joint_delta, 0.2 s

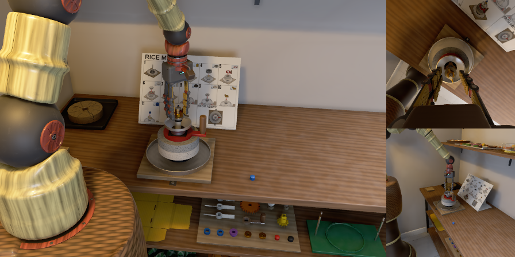R joints 28 29 32 77 0 41 -55, 591 -296 210, -1 0 -100, 46 -89 0, 48. Torso joints 397. Base. Camera -502 -225 840, 84 -9 -54, -11 -99 1

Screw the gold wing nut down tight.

R499495502504497494503460 B500500500
